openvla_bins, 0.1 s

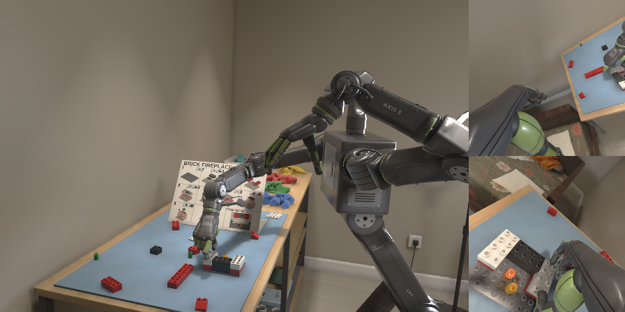R -81 340 1259, 0 97 26, -25 25 -94, 32, tips 16 15 108, 16 80 107, 6 44 64, -10 42 57, -21 41 52. L 142 32 881, -3 98 18, 100 3 -3, 96, tips 15 12 123, 21 -106 124, 4 -106 125, -13 -107 122, -28 -104 102. Base. Camera 1410, 3 -98 -18

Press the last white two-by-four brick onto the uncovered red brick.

128 125 128 128 128 128 93 128 128 128 128 128 129 128 127 130 128 128 129 128 128 129 128 128 128 128 128 128 255 128 128 128 128 128 128 128 128 128 128 128 128 128 128 128 128 128 128
